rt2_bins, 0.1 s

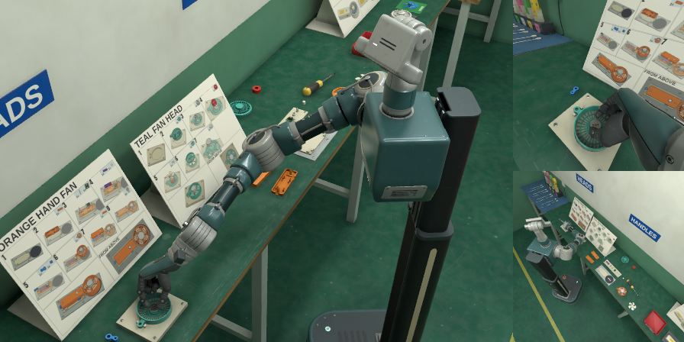R 659 206 36, 9 48 -87, 98 -20 0, 10, tips 15 29 125, 15 64 126, 6 44 74, -10 41 64, -21 39 59. Base. Camera 418 1184 1337, -2 -75 -66, -100 3 0

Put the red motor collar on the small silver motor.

0 128 128 128 128 128 128 235 128 128 128 128 128 128 128 128 128 128 128 129 128 128 128 128 128 128
